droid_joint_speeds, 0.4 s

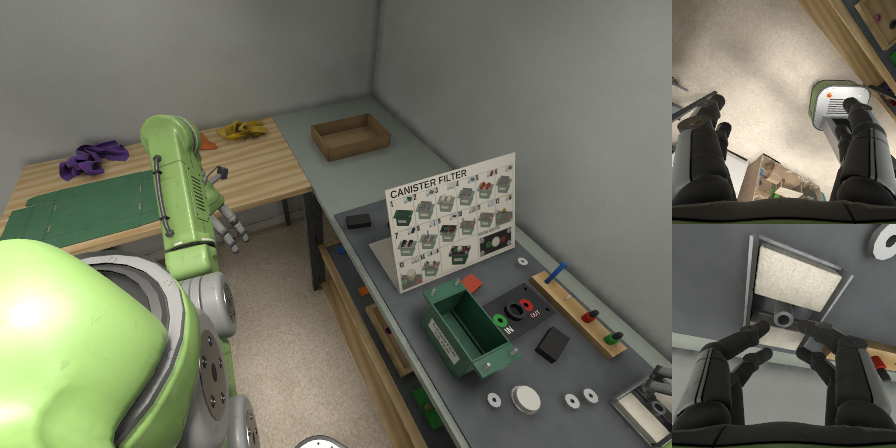R joints 36 15 30 65 147 113 39, 544 -507 867, 27 -11 -96, 36 93 0, 30, tips 18 -23 147, 18 23 146, -18 22 146, -18 -22 146. L joints 46 -8 96 30 107 163 151, 383 507 1020, 0 0 -100, 0 -100 0, 126, tips 18 74 147, 18 -74 147, -18 -74 147, -18 74 147. Torso joints 713. Base. Camera 103 36 1559, 60 31 -74, 46 -89 0

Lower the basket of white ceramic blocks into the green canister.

[0.00, 0.00, -0.08, -0.02, 0.07, -0.15, 0.07, 0.77, 0.000, 0.000, 0.000, 0.000, 0.000, 0.000, 0.000, 0.000, 0.000, 0.000, 0.000, 0.000, 0.00, 0.00, 0.00, 0.00, 0.00, 0.00, 0.00, 0.00, 0.000, 0.000, 0.000, 0.000, 0.000, 0.000, 0.000, 0.000, 0.000, 0.000, 0.000, 0.000, 0.000, 0.000, 0.000, 0.000]
